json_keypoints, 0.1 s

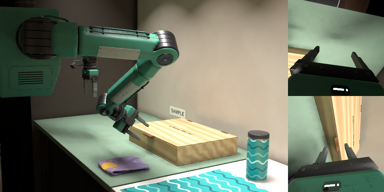R 509 -13 99, 78 8 -62, 62 8 78, 57. L 378 346 221, 0 -1 -100, -10 99 -1, 110. Base. Camera -74 -1432 493, 38 91 -15, 92 -39 0
{"right": {"points": [415.1, -22.1, 173.8, 484.7, -15.8, 68.8, 532.5, -9.8, 129.5]}, "left": {"points": [378.6, 346.6, 341.0, 371.6, 410.5, 220.6, 384.6, 281.2, 221.4]}, "base": [0.0, 0.0, 0.000]}

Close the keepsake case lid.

{"right": {"points": [401.9, -23.5, 196.1, 466.0, -17.9, 86.3, 520.3, -11.1, 151.1]}, "left": {"points": [378.8, 346.6, 341.0, 371.8, 410.5, 220.6, 384.8, 281.1, 221.4]}}
